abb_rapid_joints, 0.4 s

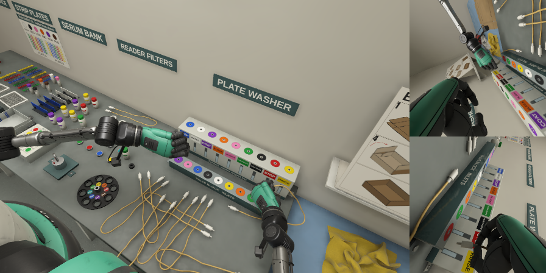R joints 10 57 -26 95 99 -9 -120, 575 -324 99, 90 -23 -38, 25 97 2, 0, tips 17 38 106, 19 52 108, 7 45 62, -11 43 55, -22 42 50. L joints 39 41 -54 122 36 -32 -58, 485 -31 240, 91 -24 -33, 25 97 -1, 6, tips 17 -32 106, 18 -62 108, 6 -44 74, -10 -40 66, -21 -39 59. Torso joints 353. Base. Camera 77 -306 754, 63 32 -70, 51 -86 7
T_ROB_R: MoveAbsJ [9.8,57.5,-25.6,95.4,99.3,-9.0,-120.4], vmax, fine, tool0;
T_ROB_R: g_MoveTo 0.0;
T_ROB_R: Set_thumb [17.4,38.3,105.9];
T_ROB_R: Set_index [18.9,52.3,108.3];
T_ROB_R: Set_middle [6.8,45.0,61.7];
T_ROB_R: Set_ring [-10.6,43.5,55.1];
T_ROB_R: Set_little [-22.2,42.5,50.0];
T_ROB_L: MoveAbsJ [38.8,40.5,-53.8,122.3,35.6,-32.4,-57.9], vmax, fine, tool0;
T_ROB_L: g_MoveTo 5.9;
T_ROB_L: Set_thumb [17.5,-31.8,106.1];
T_ROB_L: Set_index [17.9,-61.8,107.6];
T_ROB_L: Set_middle [6.3,-43.6,74.1];
T_ROB_L: Set_ring [-9.8,-39.9,66.3];
T_ROB_L: Set_little [-21.5,-38.7,59.4];
Set_torso [352.6];
Set_base [0.0,0.0,0.0];

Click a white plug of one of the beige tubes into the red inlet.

T_ROB_R: Set_thumb [18.6,46.9,101.6];
T_ROB_R: Set_index [21.3,43.1,102.1];
T_ROB_R: Set_middle [6.8,45.0,61.6];
T_ROB_R: Set_ring [-10.9,43.7,54.9];
T_ROB_R: Set_little [-21.8,42.5,49.9];
T_ROB_L: Set_thumb [17.5,-31.7,106.2];
T_ROB_L: Set_index [18.2,-62.0,107.5];
T_ROB_L: Set_middle [5.7,-43.6,73.9];
T_ROB_L: Set_ring [-9.9,-39.5,66.1];
T_ROB_L: Set_little [-21.3,-38.6,59.4];
Set_base [0.1,-0.1,0.0];
